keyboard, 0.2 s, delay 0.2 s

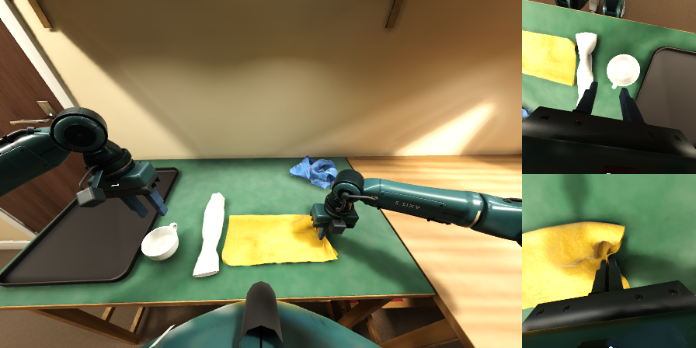R 191 497 301, -5 100 0, 100 5 0, 3. L -255 337 268, 16 99 0, -99 16 2, 40. Base. Head 0 40. Camera 1310, 0 64 77, 100 0 0

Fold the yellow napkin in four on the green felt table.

R> a3 r14 l1 x3
